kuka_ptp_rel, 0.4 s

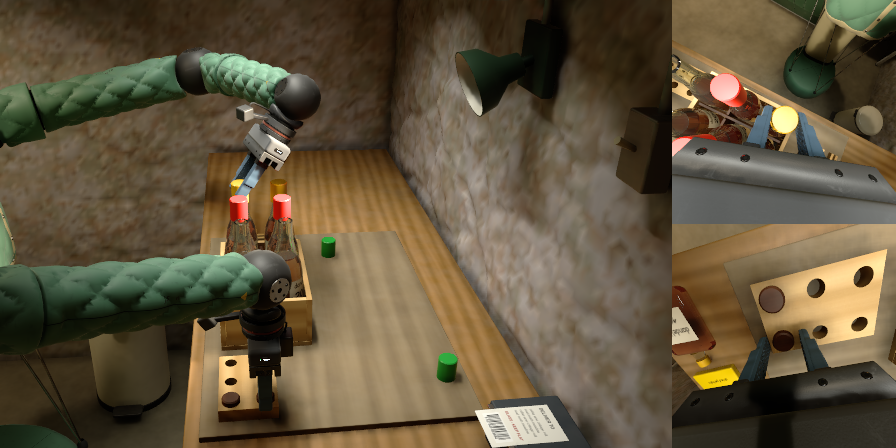R joints -44 109 34 112 98 -74 37, 666 -522 48, 0 0 -100, 7 100 0, 41. L joints 101 14 -87 87 -45 97 -91, 663 -156 251, -57 -11 -82, -19 98 0, 33. Torso joints 522. Camera 582 -1369 756, 20 88 -43, 98 -21 3

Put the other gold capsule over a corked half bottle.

R: PTP_REL {A1 -0.03, A2 0.03, A3 0.02, A4 -0.08, A5 0.10, A6 0.01, A7 -0.08}
R: GRIP(1.5)
L: PTP_REL {A1 0.01, A2 0.02, A3 0.00, A4 0.01, A5 0.06, A6 0.06, A7 0.08}
L: GRIP(46.7)
